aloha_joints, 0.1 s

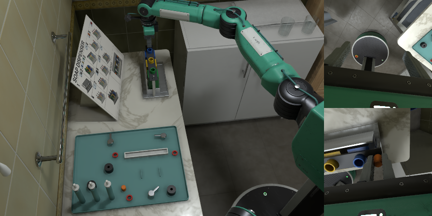R joints 80 106 -88 51 96 -85 -27, 183 -959 151, -1 -1 -100, -47 -88 1, 17. L joints 104 13 -80 83 -77 105 -107, 578 -17 360, 0 0 -100, 0 -100 0, 110. Torso joints 630. Base. Camera 793 47 1175, -34 -50 -79, -83 56 0
[1.822, 0.228, -1.393, 1.448, -1.350, 1.827, -1.870, 1.00, 1.393, 1.843, -1.530, 0.893, 1.680, -1.491, -0.463, 0.15, 0.630, 0.000, 0.000, 0.000]

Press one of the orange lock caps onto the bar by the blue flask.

[1.822, 0.228, -1.393, 1.447, -1.350, 1.828, -1.871, 1.00, 1.394, 1.841, -1.537, 0.893, 1.687, -1.490, -0.464, 0.07, 0.630, 0.000, 0.000, 0.000]
